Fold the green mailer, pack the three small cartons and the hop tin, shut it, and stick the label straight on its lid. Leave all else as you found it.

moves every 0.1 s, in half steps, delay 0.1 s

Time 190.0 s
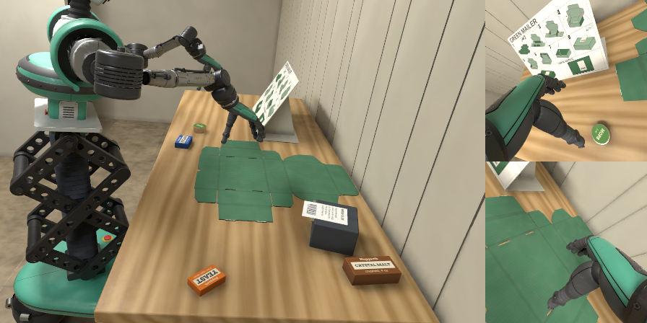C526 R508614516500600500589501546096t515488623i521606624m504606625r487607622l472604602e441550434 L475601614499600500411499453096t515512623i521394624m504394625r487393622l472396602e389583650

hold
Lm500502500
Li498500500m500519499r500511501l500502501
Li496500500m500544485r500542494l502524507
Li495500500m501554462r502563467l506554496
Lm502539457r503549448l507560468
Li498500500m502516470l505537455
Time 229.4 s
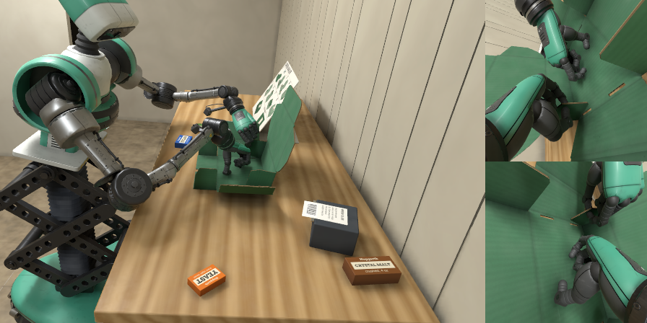C526 R506650525512599492557499582030t516516607i516578608m506543574r490540566l478539560e441624441 L517637553549587498485511598000t517462605i519448608m506455563r490457556l478458551e425616620

hold
hold
Ri499503502 L508512502
Rt502498500i500502502
R497494487500500502500t501505500i500494501
R493456471500498502500t502511499i502488500 Lt503485492
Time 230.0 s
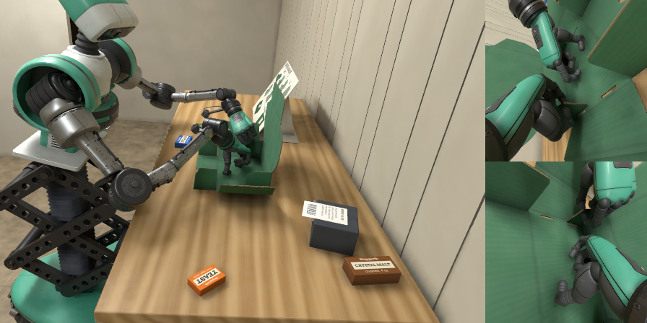C526 R506650524512599492557499582030t516516607i516579608m506543574r490540566l478539560e441624441 L516639553549587498485511598000t518463605i519449607m506455563r490457556l478458551e424617621

R488424456i502489499
R480414446t501507499i501494499
R474420438t499499500i500497499m500500499r500500499
R473424434t499492500i500499500m500501500
R468444438498488493500t500497500i500499500m500501500
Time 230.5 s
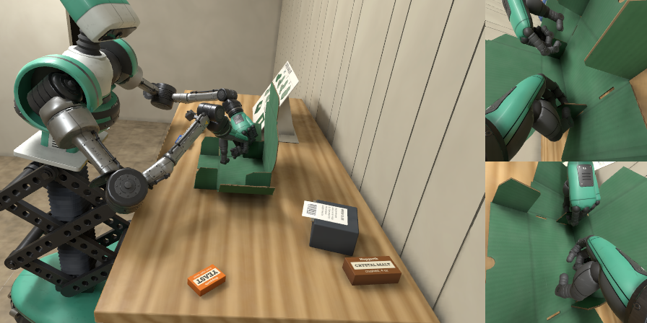C526 R501631511512599493556499583014t517526606i517566607m506543574r490540566l478539560e440618429 L517640553548588498485510598000t517463605i519449607m506455563r490457556l478458551e424617621

R462466445498472483500t500503500m500500501
R459484451498462475500t500504500
R461490451498458473500t500504500
R461490451499456471500t501505498i501493498m500500498r500501499l501500499
R460490453499456471500t500499500i500499500m500500499r500501500l501500500
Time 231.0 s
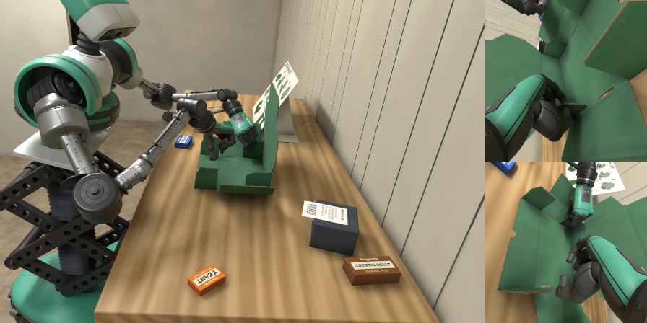C526 R493624499530595497534492594014t517526606i518566608m506544575r490540566l478539560e429615415 L517640553548588498485511598000t517463605i519449607m506455563r490457556l478458551e424617621

R466492461498464475500t500500501i500501501r500500501
R476496471498474483500t500500501m500500501
R485498484498484491500
hold
R500500498500498500500
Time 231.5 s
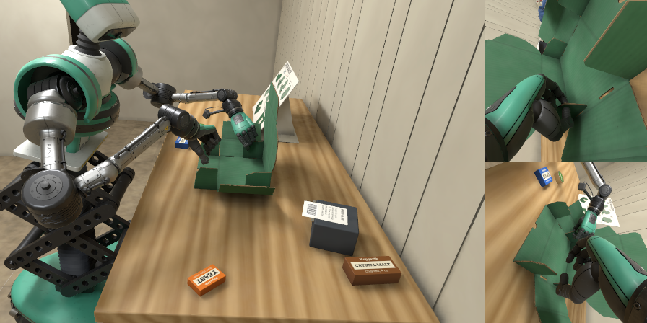C526 R486622490548587507504490599011t517529606i518565608m506543574r490540566l479539560e414607401 L517640553548588498485511598000t517463605i519449607m506455563r490457556l478458551e424617621

hold
hold
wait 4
R500502500 Lt503485493i504516487
hold
hold
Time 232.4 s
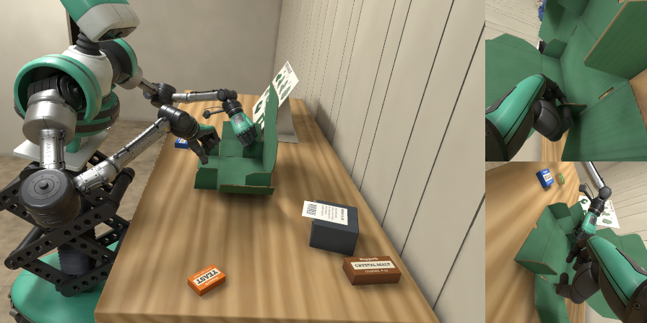C526 R486622490548588507503490599011t517529606i518565608m506543574r490540566l479539560e414607401 L517640553548588498485510598000t517463606i519449607m506455563r490457556l478458551e424617621

R505532505500504484500 L504508501
R508562508499508469500 L503512503
R502566507500508467500 L503520505
R499552504498504473500 L502530507
R500532502498502483500 L500532506
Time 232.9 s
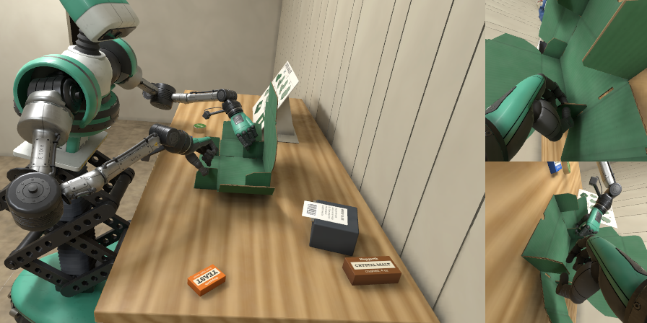C526 R487634491565576504506489599011t517529606i518565608m506543574r490540566l479539560e405610400 L517640553549587498485511598000t517463605i519448607m506455563r490457556l478458551e423617621

Lt502484491i503515490
hold
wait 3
R504502501m500500501
R506502501
hold
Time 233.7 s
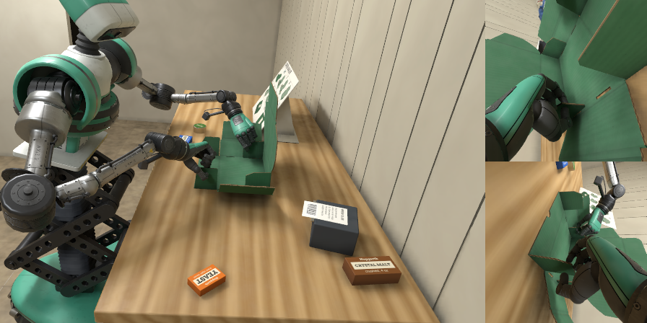C526 R487635491567574504506490599011t517529606i518565608m506543574r490540566l479539560e404610400 L516641553549587498485511598000t515462605i519448607m506455562r490457556l478458551e423617621

hold
hold
Rt500503500i500497500
Rt500505500i500495500
Ri500495500
Ri501494500
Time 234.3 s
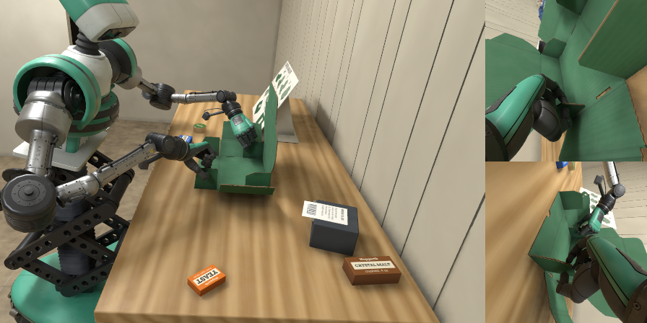C526 R487635491567574504506490599007t517531606i518563608m506543575r490540566l479539560e404611400 L516641553549587498485511598000t515462605i519448607m506455562r490457556l478458551e423617621

Ri501494500
Rt500501500i501494500
Rt500502500i500494499
Rt500503500i500495499
Rt500503500
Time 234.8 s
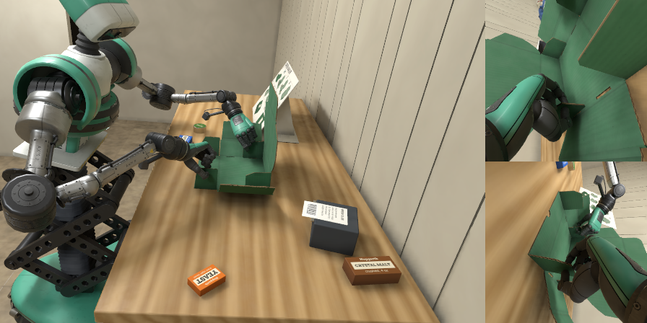C526 R487635491567574504506490599000t517535606i519553608m506543575r490540566l479539560e404611400 L516641553549587498485511598000t515462605i519448607m506455562r490457556l478458551e423617621

Rt500504500
Rt501505497i501495497m500500498r500500499l500500499
Rt501510493i502489493m500500497r500500497l500500497
Rt502515490i503485489m500500497
Ri503485489m500500497r500500497l501500497
Rt502516490i503484488m500500497r500500497
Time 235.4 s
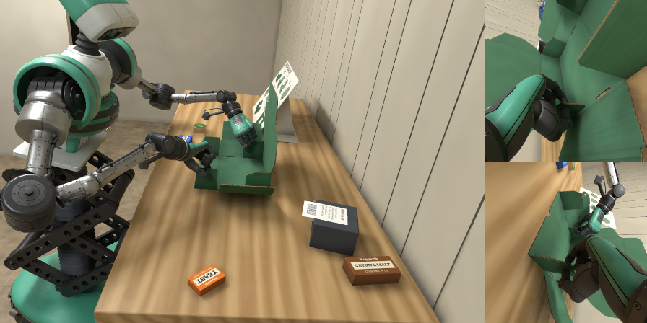C526 R487635491567574504506489599000t518538606i520551608m506543571r490540563l479539557e404611400 L516641553549587498485511598000t515462605i519448607m506455562r490457556l478458551e423617621

Rm500500497r500500497l501500498
Rm500500497r500500497l500500498
R504502501499500504500m500500497r500500497l500500498
R515500499501498521500
R529498501503498538500m500500497r500501498l500501498
R537498501503496548500
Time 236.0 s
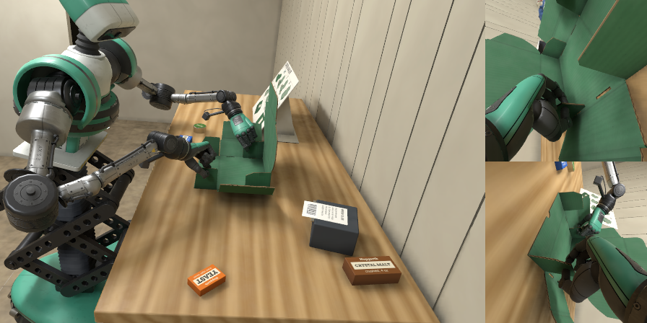C526 R488635491560580505506489599000t518537606i519551608m506544566r491540559l479539553e410611402 L516641553549587498485511598000t515462605i519448608m506455562r490457556l478458551e423617621

R540502504502494552500
R542504504502494552500i503484489m500501498r499501499l500501499
R542506504502496550500
R542508504500498533500
R542510504t502516491r500501499l500501499
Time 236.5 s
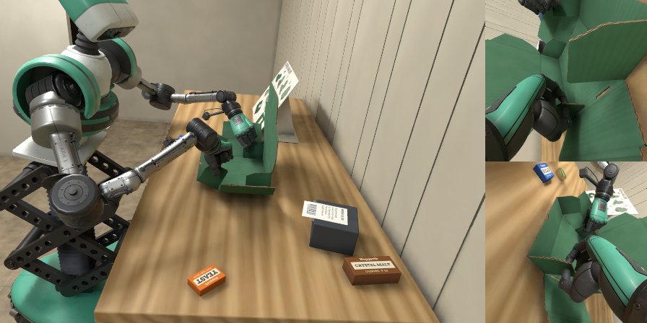C526 R495634492524597509506489599000t518537605i520551607m506544563r490541557l478541552e426614411 L516641553549587498485511598000t515462605i519448608m506455562r490457556l478458551e423617621

R540512504
R538514503500500500500
R538516505 L503522503
R538518505
R538522503 L503516503
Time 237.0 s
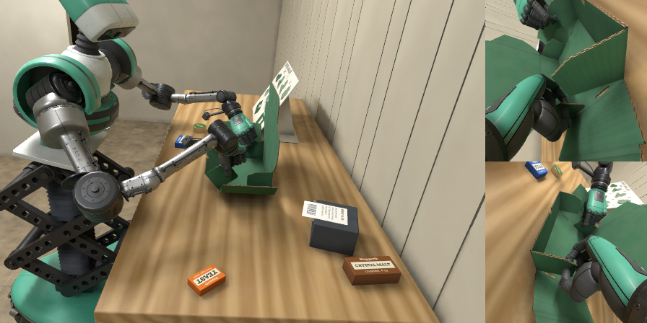C526 R504636493518598509505490599000t518537606i520551608m506545563r490542556l478542551e434615418 L517641553549587498485511598000t515462605i519448608m506455562r490457556l478458551e423617621

R536526505 L503510503501502504500
R532528504
R528528503 L504510501
R518522502
R510516502
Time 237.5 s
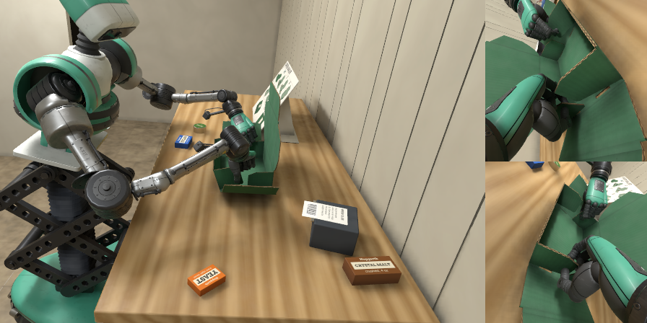C526 R510640493517598509505490599000t520537606i520551608m506545563r490542556l478542551e437616422 L517641554548588498485511598000t515462605i519448608m506455562r490457556l478458551e423617621

hold
hold
R510520502500500498500
R516526504500496498500
R511524505
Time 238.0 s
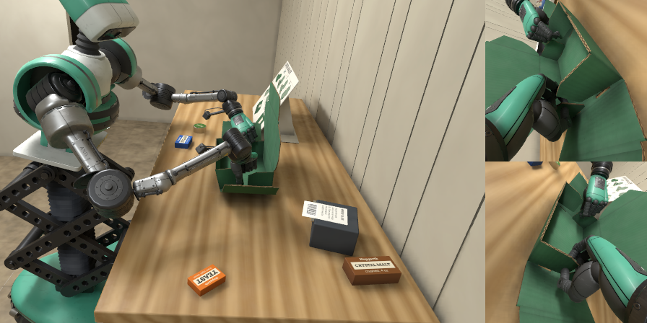C526 R512641494517598510503489599000t520537606i520551608m506545563r490542556l478542551e438616423 L517641554548588498485511598000t515462605i519448608m506455562r490457556l478458551e423617621

hold
hold
hold
R504514501 L501510502505496481500
L501512504508494459500
R504514501 L499512506508494451500
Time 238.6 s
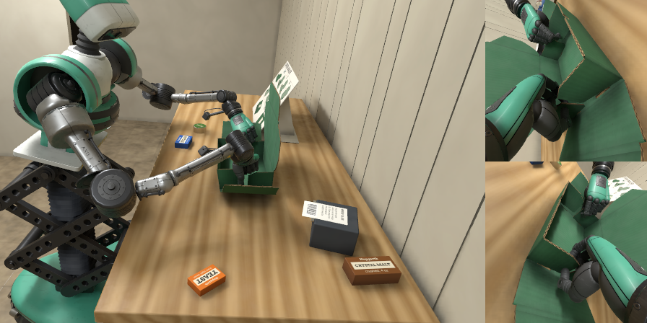C526 R512642494516598510503489599000t519537606i520551608m506545562r490542556l478542551e438616424 L517641554553585499485510598000t515462605i519448608m506455562r490457556l478458551e422617622

L500510506508492451500
R504514501 L501510504508492451500
L501510504509494455500
L501508502507496473500
hold
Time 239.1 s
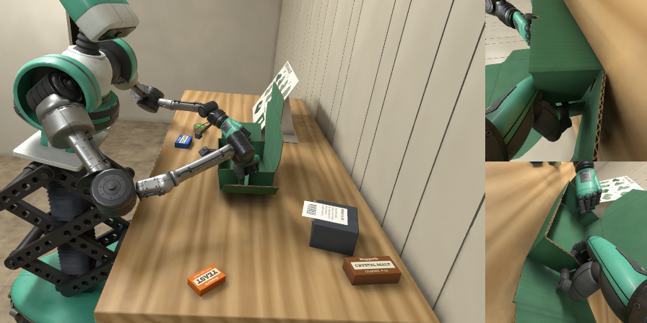C526 R513643494516598510503489599000t520537606i520551608m506545562r490542556l478542551e438616424 L518640554585553509483511598000t514462605i519448608m506455563r490457556l478458551e408624624

L501516504
Rt499516491i503484487m501500500r500501500
Rt499514493i502486490 L501516504502500492500
Rt500506497i501494496m501500500
Rt500499500i500500501m500500501r500499500
Ri500501500m499500500
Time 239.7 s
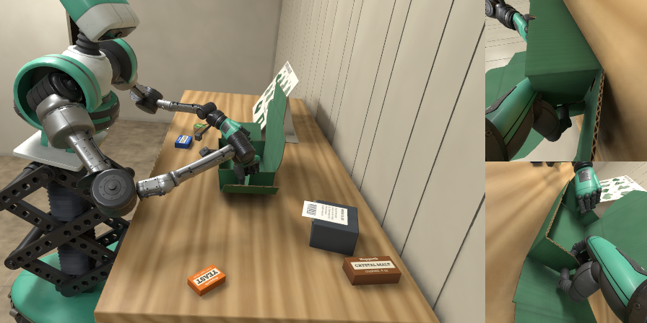C526 R513643494516598510503489599000t520537606i520551608m506545562r490543556l478542551e438616424 L518640554585553509483511598000t514462605i519448608m506455563r490457556l478458551e408624624

R500510502t500498500i500502500m499500500
Rt500497501i500503500m500500501
Rt500495501i499505500l500500501
Rt499491500i498513500m501501505r500500503l500499501
Rt498492500i498512500m501499506r500499504l501498505
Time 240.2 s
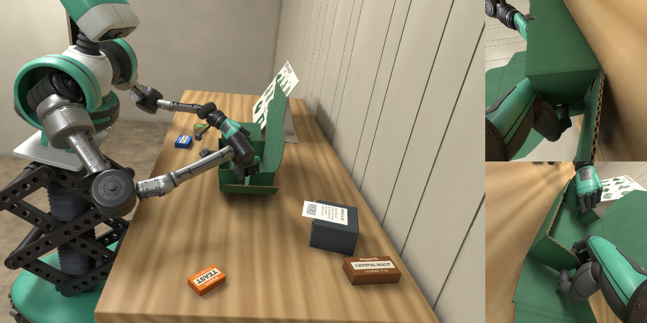C526 R513644494517598510503489599002t520533606i520555608m505545562r490542556l478542551e438616424 L518640554584553509483511598000t514462605i519448608m506455563r490457556l478458551e408624624

Rt498496500m501498511r500499508l501498506
Rt499500500i499503500m501499508r500499508
Rm500499510l500500503
R500508500m500500508r499500507l500500502
R498488500r499500507 L501512504503498486500
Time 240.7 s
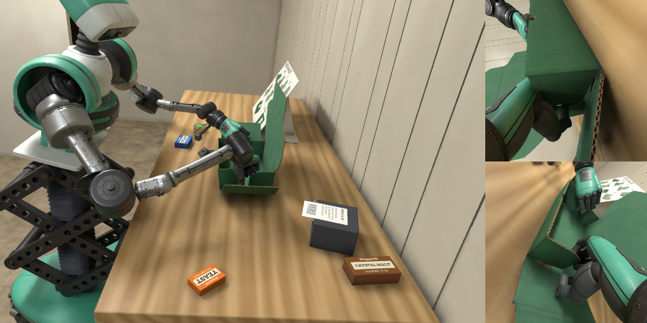C526 R513643494518598510503489599013t518527606i518567608m507544575r490540563l479540557e437616424 L517640554584553509483511598000t514462605i519448608m506455563r490457556l478458551e408624624

R496460499m500500504r499501508 L501506504505498479500
R497434487505504503500m500500502r500501504l500499501 L499506504505498479500
R501420471514508503500r500500499 L499508504504498483500
R505418454523512508500m500500497
R509420447527514509500m500499496l501500500
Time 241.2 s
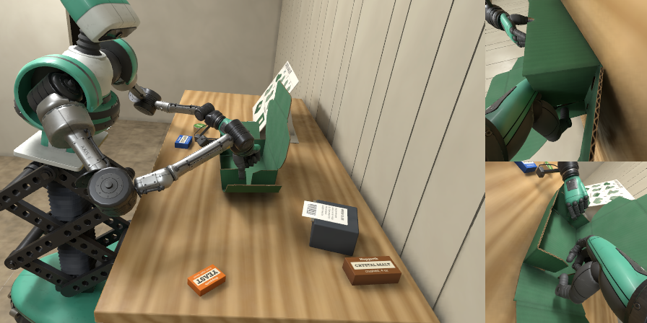C526 R512631491517598514506485599013t518527606i517567608m506543582r490541570l478539559e438613421 L518638555588546511483510598000t515462605i520448608m506455563r490457556l478458551e406625623

R508436452523512508500m500500496r500500498
R505458470515508506500m500500495
R503480486507504504500r500500498
R503494497502502500500
hold
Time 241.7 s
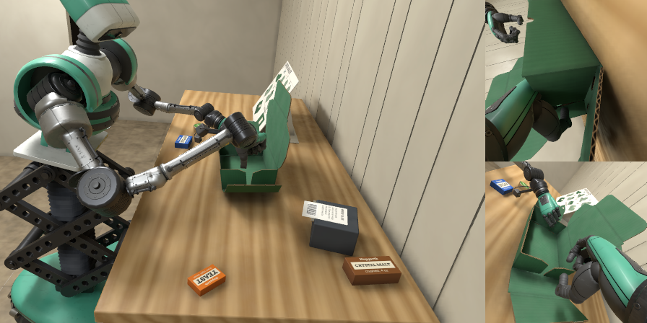C526 R514616481514595529516469594013t518527606i517567608m507543574r490540567l479539559e436611417 L518638555588546511483510598000t515462605i520448608m506455563r490457556l478458551e406625623

hold
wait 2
R500500500
R498500500
hold
hold
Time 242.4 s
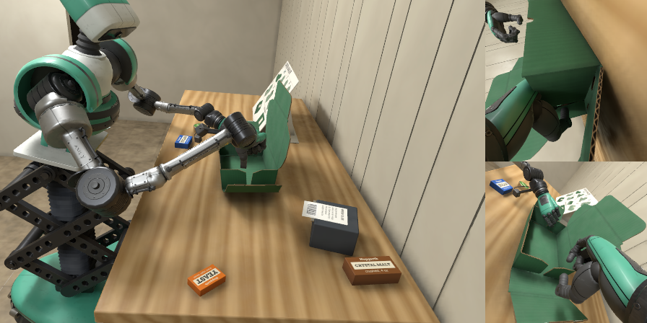C526 R513616481514595529516469594013t518527606i517567608m507543574r490540567l479539559e435611416 L518638555588546511483510598000t515462605i520448608m506455563r490457556l478458551e406625623

hold
Rt500500501i500500501
Rt500496507i499506509m499501508r500499502l500500501
Rt501484516i500520517m498510530r500498517l502496509
Rt499470516i501532514m498538546r498519546l500505533
Rt499469509i503527506m498559539r497552551l495535547
Rt498478501i504514500m500551518r498566532l490563532
Rt498490498i503506498m500523502l493557507
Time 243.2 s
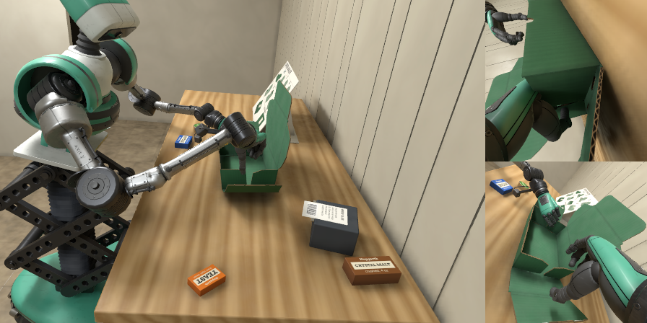C526 R513616481514595529516469594087t517494625i519602625m504590625r487573621l477558605e435611416 L518638555588546511483510598000t515462605i520448608m506455563r490457556l478458551e406625623

Rt498496499m500509499l498531493
Rr500506499l501511495
hold
hold
R503500495502500500500i500502499m500499500
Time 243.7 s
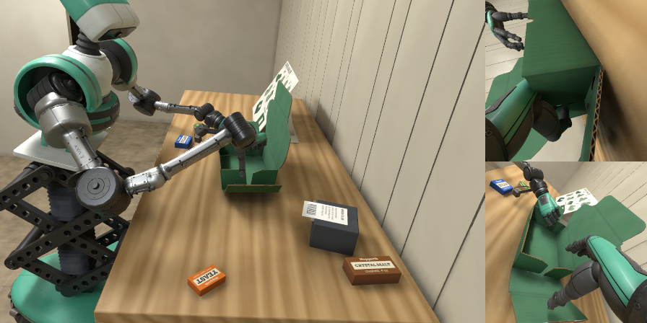C526 R513616481514595529516469594096t515488623i521601626m504606625r487606622l472604602e435611416 L518638555588546511483510598000t515462605i520449608m506455563r490457556l478458551e406625623

R512498460509504496500t500506501i500497500m500493500r500494500l500496502
R520496418518508492500t500511501i500492499m500488500r500489500l500492504
R523498399523510489500t500513501i501494499m500487500r500489500
R525500397525510490500t500513500i501495498m500487500r500489500l500495502
R525514405523508491500t500511500i500493499m500494500r500489500l500494503
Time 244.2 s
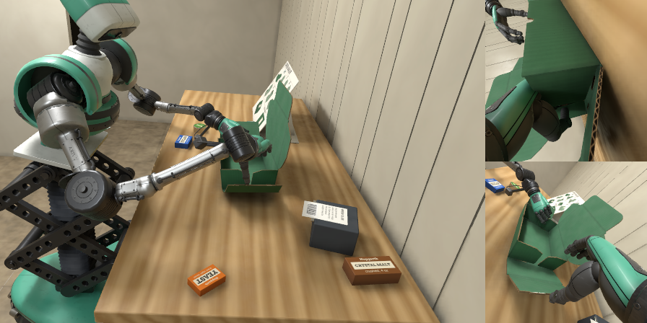C526 R517615468521590539519458589080t515499624i521592626m504595625r487596622l472597606e430612413 L518638555588546511483510598000t515462605i520449608m506455563r490457556l478458551e406625623

R523530417518508492500t500505500i500495500m500495500r500496500l500491503
R518556434516508496500t500501500i500499500m500499500r500496500e487514501
R515574456515506498500t500508500i500497500m500497500e490520508
R507576496515502498500t500502500i500497500r500499500e491530520
R500564533516500496500t500507500i500495500m500497500r500499500
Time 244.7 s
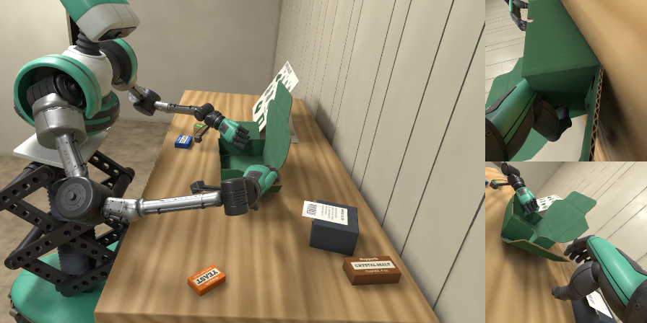C526 R523625448529580553522441578063t515509624i521587625m504587625r487586622l472587609e426616413 L518638555588546511483510598000t515462606i520449608m506455563r490457556l478458551e406626623

R496530557518496494500t500497500i500499500m500499500
R496496565522494493500t500497500
R497472563524492494500
R497464561522492495500i500501500
R497462563515492498500
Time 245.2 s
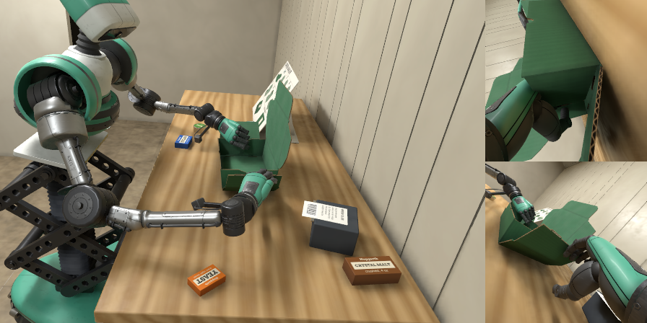C526 R522629463530565569515425564060t515510624i521584625m504584625r488585622l472587609e426625422 L518638555588545511483510598000t515462606i520449608m506455563r490457556l478458551e406625623

R496466565509492498500
R495474569504490499500
R497480571502490499500e515502516
R499484572499492496500
R500490568498494493500i500502500
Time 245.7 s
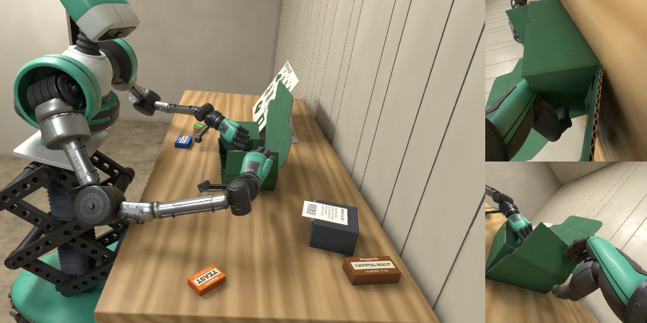C526 R521622481526561575508421561060t515509624i521583625m504584625r488585622l472587609e429627427 L518638555588545511483510598000t515462606i520449608m506455563r490457556l478458551e406626623

R496504565496500493500
R493518560490506491500
R492530549475508492500
R494534540461508492500
R496534526452508494500
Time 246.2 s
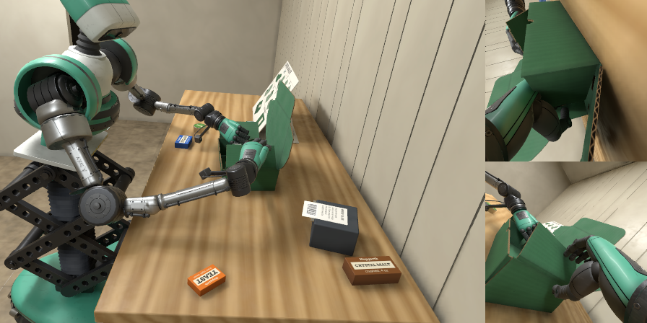C526 R520625496532568566505430571061t515509624i520586625m504584625r488585622l472587609e429628429 L518638555588546511483510598000t515462606i519449608m506455563r490457556l478458551e405626623

R496532516450508494500i501499501
R498524508456506495500
R499518504464504497500
R500510502480502499500i501498500
hold
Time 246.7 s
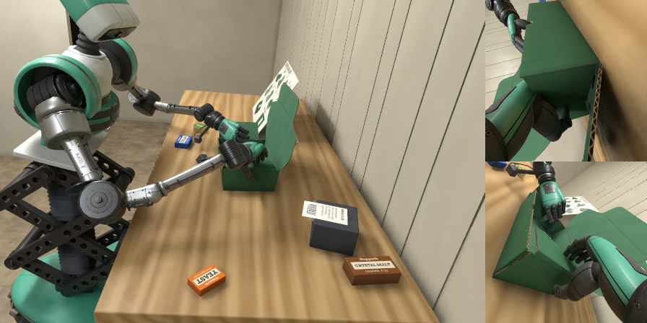C526 R519632498537586535507459591061t515509624i521586626m504584625r488585622l472587609e431623424 L518638555589545511483510598000t515462606i519449608m506455563r490457556l478458551e405626623

Ri500498500
hold
Rt500503500i500501500m500497500r500498500l500497500
R504502499498498500500t500505500m500495500r500495500l500495500
R504502499499496498500m500495500
R504506501493496496500t500504500i500501500m500500501r500495500l500496500
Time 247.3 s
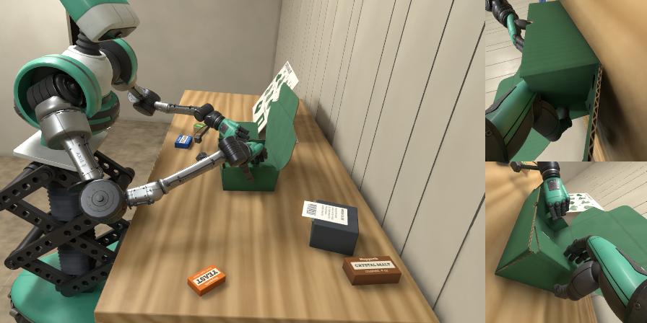C526 R519632498538587533506462592057t515512624i521586626m504582625r488583622l472584609e432622424 L518638555589545511483510598000t515462606i519449608m506455563r490457556l478458551e405626623

R502510500487496495500t500504500m500501500r500495500l500496500
R500510502484496496500t500504500m500501500r500495500l500495500
R498512501484494496500t500504500r500494499l500496500
R498512501484494496500t500504500i500501500r500494499l500495500
R500512502485496494500t500504500r500495500l500495500
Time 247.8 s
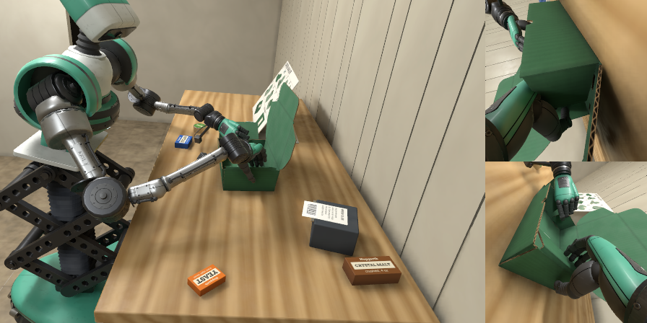C526 R519635498540588525500473596052t515518624i521587626m504583625r488574622l472576609e434621424 L518638555589545511483510598000t515462606i519449608m506455563r490457556l478458551e405626623

R500512502485496494500t500504500r500499500l500495500
R498512501484496496500t500504500i500501500r500501500l500495500
R498512501486494497500t500504500l500495500
R498512500487494495500t500500499r500507500l500507500
R498512500489496493500t501505499i500496500m500497500l501513500
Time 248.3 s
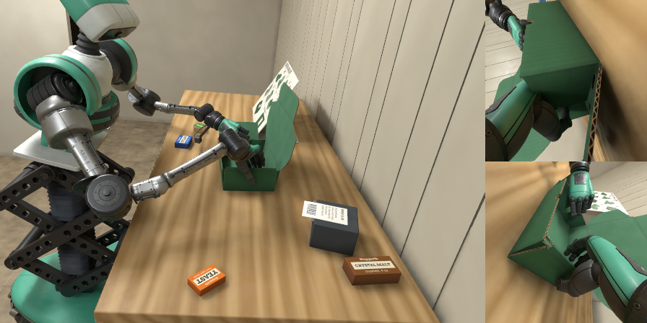C526 R519638498543589515495486599048t515523625i521588626m504583625r487573621l472569609e435619424 L518638555589545511483510598000t515462606i519449608m506455563r490457556l478458551e405626623

R498510500489496493500
R500508500489494495500t500505499
R500508500491494496500t500506499i500497500m500497500r500499500l500500499
R498508500491496494500t500506499i500496500l500499500
R498508500489496493500t501507499i500496500m500497499
